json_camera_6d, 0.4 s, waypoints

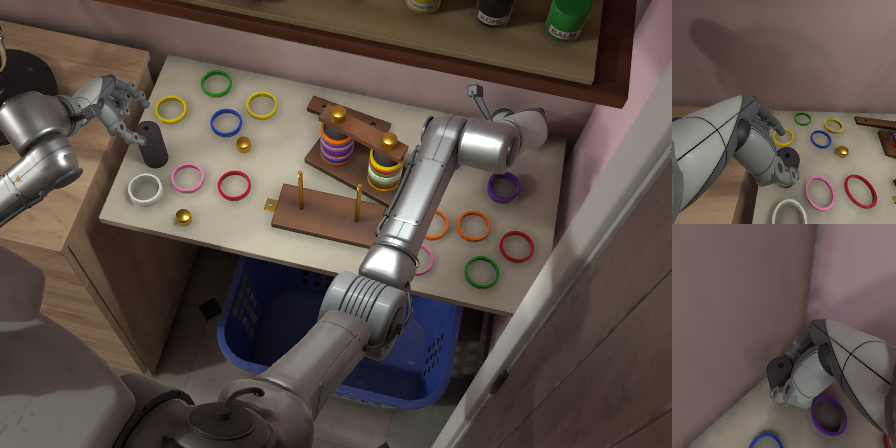R 302 -181 1438, -17 -13 98, 97 -19 14, 25, tips 14 21 134, 16 77 135, 7 47 76, -11 43 68. L -335 -179 1387, 55 35 76, 7 88 -46, 38, tips 12 -13 134, 17 -88 135, 6 -47 80, -11 -43 71. Base. Camera 1287, 2 -45 -89
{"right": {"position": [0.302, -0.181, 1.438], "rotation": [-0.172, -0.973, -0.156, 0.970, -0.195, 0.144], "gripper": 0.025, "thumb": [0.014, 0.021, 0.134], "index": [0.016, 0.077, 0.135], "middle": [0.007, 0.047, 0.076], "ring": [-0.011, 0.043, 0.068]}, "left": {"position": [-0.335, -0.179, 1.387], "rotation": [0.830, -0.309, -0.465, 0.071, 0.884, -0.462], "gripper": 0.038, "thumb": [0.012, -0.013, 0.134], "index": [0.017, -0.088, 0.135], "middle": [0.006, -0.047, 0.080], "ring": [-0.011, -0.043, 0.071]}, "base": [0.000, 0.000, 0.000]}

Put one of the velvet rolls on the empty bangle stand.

{"right": {"position": [0.253, -0.180, 1.370], "rotation": [-0.259, -0.951, -0.172, 0.939, -0.289, 0.186], "gripper": 0.010, "thumb": [0.014, 0.033, 0.132], "index": [0.018, 0.065, 0.133], "middle": [0.007, 0.047, 0.071], "ring": [-0.011, 0.044, 0.063]}, "left": {"position": [-0.336, -0.179, 1.387], "rotation": [0.830, -0.309, -0.465, 0.071, 0.884, -0.461], "gripper": 0.038, "thumb": [0.012, -0.013, 0.134], "index": [0.017, -0.088, 0.135], "middle": [0.006, -0.047, 0.080], "ring": [-0.011, -0.043, 0.071]}, "base": [0.000, 0.000, 0.000]}
